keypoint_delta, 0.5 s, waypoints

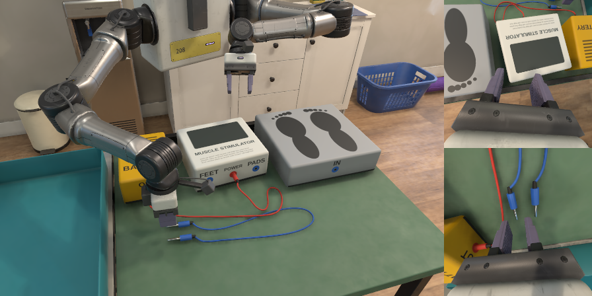R -128 605 519, 0 100 0, 19 0 -98, 26. L 55 466 898, -1 74 -67, -100 0 2, 50. Base. Camera 657, 0 61 79, 100 0 0

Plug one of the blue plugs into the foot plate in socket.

R511536504501501499500501499 L500500500 B500501500
